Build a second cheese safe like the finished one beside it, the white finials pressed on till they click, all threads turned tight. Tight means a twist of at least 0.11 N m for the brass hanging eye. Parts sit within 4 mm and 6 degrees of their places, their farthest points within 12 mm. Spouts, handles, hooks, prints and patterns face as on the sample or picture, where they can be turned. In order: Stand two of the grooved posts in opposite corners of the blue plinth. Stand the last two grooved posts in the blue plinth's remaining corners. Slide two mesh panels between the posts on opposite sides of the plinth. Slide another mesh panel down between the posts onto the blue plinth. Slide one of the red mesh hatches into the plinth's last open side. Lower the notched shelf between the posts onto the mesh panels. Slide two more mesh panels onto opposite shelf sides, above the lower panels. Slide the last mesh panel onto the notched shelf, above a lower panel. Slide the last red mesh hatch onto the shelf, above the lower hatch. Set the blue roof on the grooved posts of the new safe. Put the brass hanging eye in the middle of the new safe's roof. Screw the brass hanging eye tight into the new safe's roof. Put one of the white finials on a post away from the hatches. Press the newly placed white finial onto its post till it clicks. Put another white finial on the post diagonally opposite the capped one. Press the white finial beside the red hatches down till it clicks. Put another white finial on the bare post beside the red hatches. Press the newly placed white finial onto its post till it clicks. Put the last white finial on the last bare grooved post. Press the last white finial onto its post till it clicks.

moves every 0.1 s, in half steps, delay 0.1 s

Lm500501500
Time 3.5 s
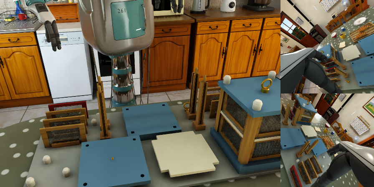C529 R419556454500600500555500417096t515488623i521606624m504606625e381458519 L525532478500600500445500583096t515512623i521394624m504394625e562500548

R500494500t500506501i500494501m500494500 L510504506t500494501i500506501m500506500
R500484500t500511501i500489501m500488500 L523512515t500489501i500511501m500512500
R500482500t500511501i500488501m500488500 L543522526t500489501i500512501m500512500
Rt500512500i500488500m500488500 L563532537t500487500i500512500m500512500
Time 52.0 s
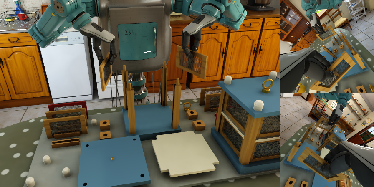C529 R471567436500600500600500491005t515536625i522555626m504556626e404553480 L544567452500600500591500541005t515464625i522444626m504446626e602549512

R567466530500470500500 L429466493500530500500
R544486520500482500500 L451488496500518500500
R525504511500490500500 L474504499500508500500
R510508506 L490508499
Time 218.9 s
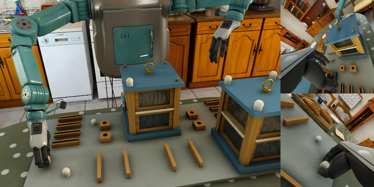C529 R416640393499600500517500401022t515527625i521564626m505564626e387550471 L575576461500600500565500576061t515491625i521416626m504416625e622529543

Rt500505500i500494500m500494500
Rt500505500i500494500m500494500
Rt500500499i500499500m500494500
R500492500t500506499i499497499m500499499
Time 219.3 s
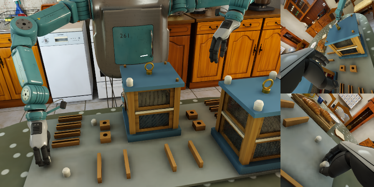C529 R416639393500600500517500401016t515529625i522560626m504560626e387550471 L575576461500600500565500576061t515491625i521416626m504416625e622529543

R499478503t501512497i499494498m500498498
R504452514499498498500t501515496i499492497
R511432531500492500500t501511497i500494498
R522418545500488500500i500493497
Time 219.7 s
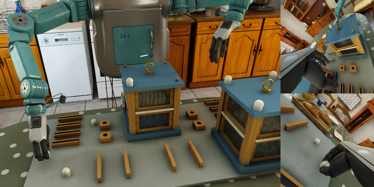C529 R417633395500600499518499402014t515531625i521561626m504560626e384547472 L575576461500600500565500576061t515491625i521416626m504416625e622529543

R536414553502486499500t501511497i500492497m500496498
R549416559502482499500t501512496i499491497
R557422562502480499500t501513496i499491497
R563428563500480500500e482466520
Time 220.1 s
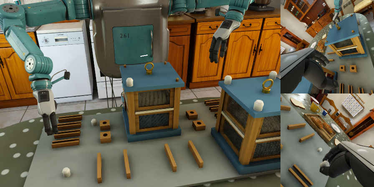C529 R425615407500600499529499404014t515531624i521560625m504559625e374539480 L575576461500600500565500576061t515491625i521416626m504416625e622529543

R567432563501478502500
R570436563503476501500
R574440563502476499500 L500500500
R576444562502476499500
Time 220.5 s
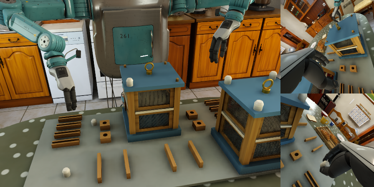C529 R439600420500600499544499410014t515531624i521561625m504559625e371533483 L575576461500600500565500576061t515491625i521416626m504416625e622529543

R578446561502474499500
R580446562502474499500e521468481
R580450562500474500500e529462478
R582452561500474500500e536464474
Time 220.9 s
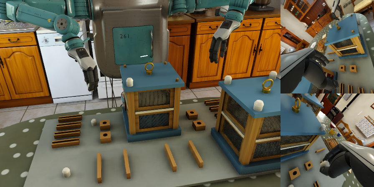C529 R456589434500600499560499420014t515531624i521561625m504559625e374527481 L575576461500600500565500576061t515491625i521416626m504416625e622529542

R585454561502474499500
R585458561503474501500
R587460560500476500500
R588462559500476500500
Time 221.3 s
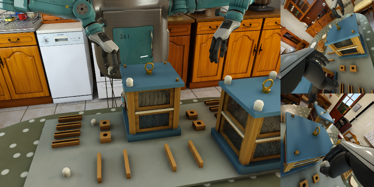C529 R476578448500600499576500434014t515531624i521561625m504559625e386518473 L575576461500600500565500576061t515491625i521416626m504416625e622530542

R590464558502476499500e571466467
R592468557502476499500e576462472
R594472558502478499500e584466474
R595478555500480500500e592474476
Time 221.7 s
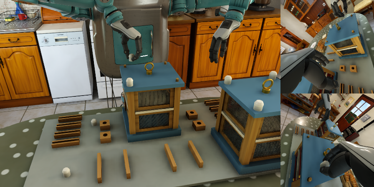C529 R496571461499600500586501449014t515531624i521561625m504559625e403511467 L575576461500600500565500576061t515491625i521416626m504416625e622529542

R598482552499480498500e596478481
R597494547501482497500e598490484
R593506540502486499500e595498488
R576518523500488500500
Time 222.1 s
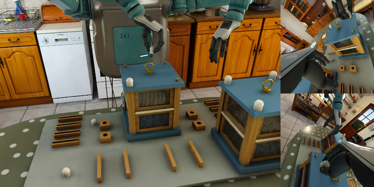C529 R516570471499600500592501460014t515531624i521561625m504559625e424508463 L575576461500600500565500576061t515491625i521416626m504416625e622529542

R555530507499492498500
R532538495499494498500
R515536489
R505522492
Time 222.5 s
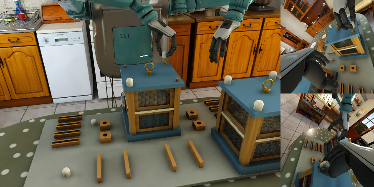C529 R525576472499600500593501464014t515531624i521561625m504559625e433511462 L575576461500600500565500576061t515491625i521416626m504416625e622529543

R501508497
Rt500513496
hold
hold
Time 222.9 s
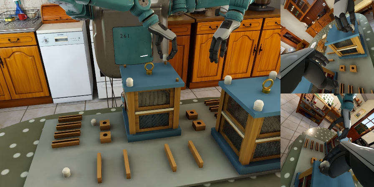C529 R525578471500600500593500465014t515531624i521561625m504560625e433513461 L575576461500600500565500576061t515491625i521416626m504416625e622529543

R499502498503500498500
R499504498505500497500
R499510498
R500514500
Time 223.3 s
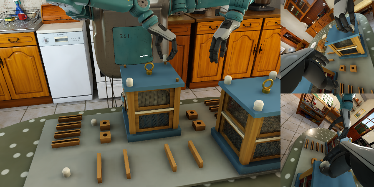C529 R525578471501600502593500465014t515531624i521561625m504560625e432514461 L575576461500600500565500576061t515491625i521416626m504416625e622529543

R500518500
R500516500
R500510500
R500504500
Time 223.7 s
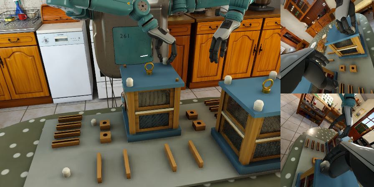C529 R525582471501600502594500465014t515531624i521560625m504560625e433516460 L575576461500600500565500576061t515491625i521416626m504416625e622529543

R500502500501500502500
hold
hold
Rt501510498i500493498m500497499
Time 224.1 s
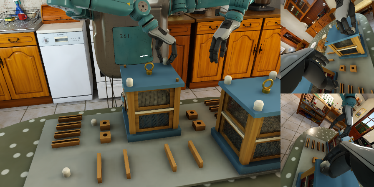C529 R525582471500600502593500465014t515531624i521560625m504560625e433516460 L575576461500600500565500576061t515491625i521416626m504416625e622529543

Rt500503499i500498499m500499499
Rt500499500i500501500m500501500
Rt500499500i500502500
Rt500498500i500502500m500502500
Rt500498500i500502500m500503500
R500500500t500494500i500506500m500508500
Ri500506500
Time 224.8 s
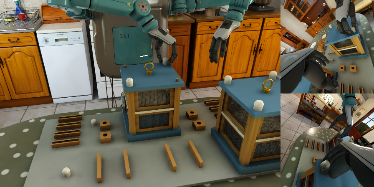C529 R525582471500600502593501465019t514528624i521563625m504562625e433516460 L575576461500600500565500576061t515491625i521416626m504416625e622529543

Rt501497500
hold
hold
hold
R500496500
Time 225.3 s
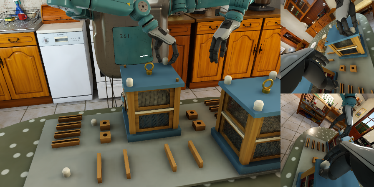C529 R525582471500600502594501465030t515524624i521569625m504569625e433516460 L575576461500600500565500576061t515491625i521416626m504416625e622529543

R500490500
R500482500
R500472500e497480506
R502462499e498476508
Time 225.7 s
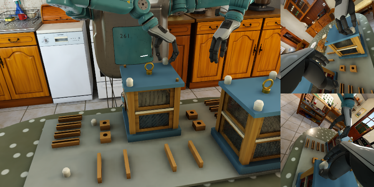C529 R525578471500600502594501465030t515524624i521569625m504569625e432514461 L575576461500600500565500576061t515491625i521416626m504416625e622529543

R511466496497500499500e507480508
R523478491e517486506
R524496490498500501500
R521508492498500501500
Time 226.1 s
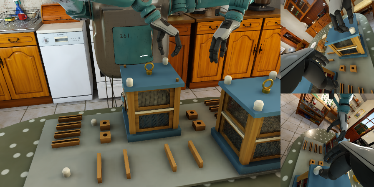C529 R528573470501600501593500464030t515524624i521569625m504569625e434511462 L575576461500600500565500576061t515491625i521416626m504416625e622529543

R511510496
hold
hold
hold
R500506500
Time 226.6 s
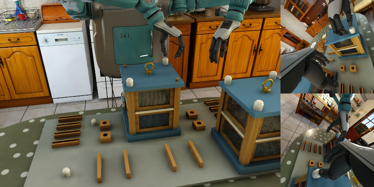C529 R530575469500600500593500464030t515524624i521569625m504569625e437512462 L575576461500600500565500576061t515491625i521416626m504416625e622529543

R499512498
R497518499
R497520499
R496528500
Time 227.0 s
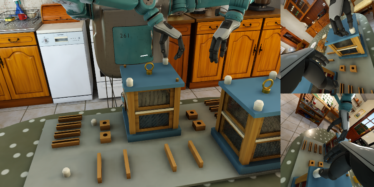C529 R530576469500600500593500465029t515524624i521569625m504569625e437513462 L575576461500600500565500576061t515491625i521416626m504416625e622529543

R496532500
R495536499
R495540499
R496540498t500498502
Rt500497502
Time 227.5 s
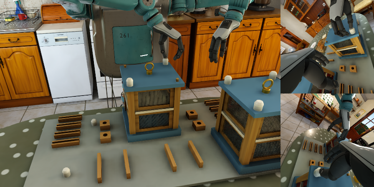C529 R529577469500600501594500465027t515527623i521569625m504569625e437513461 L574576461500600500565500576061t515491625i521416626m504416625e621529543

R502502496500500500500t500495502i500501500m500501500 L502502496
Rt500494502
hold
Rt500499500
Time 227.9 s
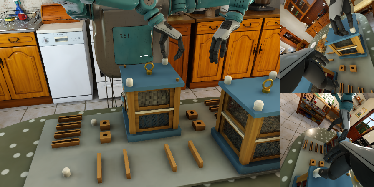C529 R530576469499600501594501465032t515523625i521570625m504570625e437513461 L575576461500600500565500576061t515491625i521416626m504416625e622529542

hold
hold
R499492498t500494500i500505500m500505500 L478500499500498500500t500496500i500504500m500505500
R497480499t500488500i500511500m500511500 L453496495
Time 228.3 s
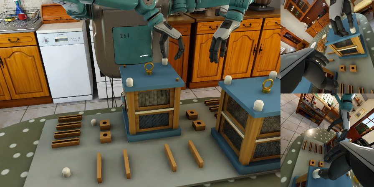C529 R530576469500600501594501465033t515522625i521570625m504570625e437513461 L575576461500600500565500576061t515491625i521416626m504416625e622529543

R488464495t500486500i500514500m500514500 L424490493498496501500i500504500m500505500
R474458492t500491500m500510500 L404486491498492501500t500496500i500504500m500504500
R446464483500502500500e441480507 L394480490498490501500e477456437
R420476475500504500500e415486506 L392478489498490504500t500501500i500501500m500501500e468452433
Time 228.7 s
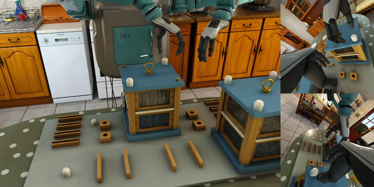C529 R526569468500600501593500464059t515509625i521584626m504584625e429510462 L557574459500600499561501579050t515486625i521421626m504422625e618522531

R402490467500506500500e398500509 L390480490498490504500t500497499i500503499m500502499e460452428
R395500467500506500500e391512513 L392482489497488502500t500498500i500501500m499500500
R392508466500506500500e393522519 L392484489497488502500t501496500i500503500m500501500
R392512466500506500500e393522528 L392484489496486505500t500499500i500499500m500499500
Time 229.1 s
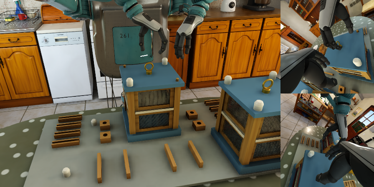C529 R505567461501600500592499460061t515509625i521584625m504584625e406511465 L534569457499600497555503583046t515484624i521423625m504423625e607512515

R392516466501506502500 L390490490496486505500
R394516465501506502500 L390494490498486504500t500501500i500499500
R394518465500506500500 L391502488497484502500
R394518465500506500500 L391508488495484503500e398484433
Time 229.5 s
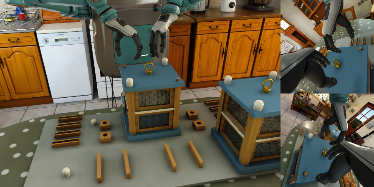C529 R482570453501600500590499456061t515509625i521584625m504584625e385519474 L511567454498600495546506588046t515483625i521423625m504422625e589505499

R395518467500506500500 L392514489495486503500e391490441
R394518465499506503500 L394522490497486502500e388498448
R394518465499506503500 L396532489497484502500
R394516465500506500500 L399542490495486503500
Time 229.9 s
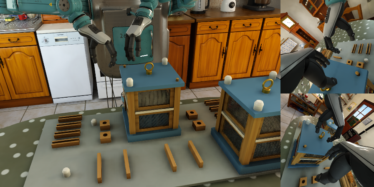C529 R459574446501600500588499452061t515509625i521584625m504584625e369526487 L488571452497600492536509593046t515484625i521423625m504422625e565505487

R394514465500504500500 L404554491495486503500
R399512467498504501500 L412564492495486503500e402566467
R419508473 L421574491495486503500e416604468
R445506481 L428582491497488502500e428626475
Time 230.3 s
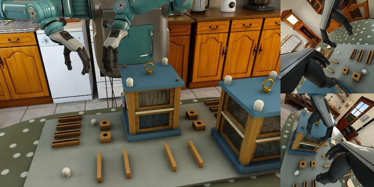C529 R439577440501600499586499450061t515509625i521584625m504584625e362531496 L470581450497599489527512596046t515484625i521423625m504422625e548513481

R472502491501500502500 L439590492496488500500e436630489
L448596494496488500500e444630503
L455600494496490500500e449630516
L462604495496490500500e456626528
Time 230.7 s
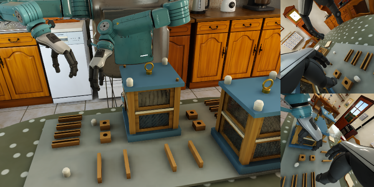C529 R431577437501600500586499449061t515509625i521584625m504584625e360533500 L454602448498599486516514598046t515484625i521423625m504422625e531547479

L470602497496492500500e464618537
L477598497496494500500e470606543
L485582497498496501500e478584541
L494562497498498501500e484560532
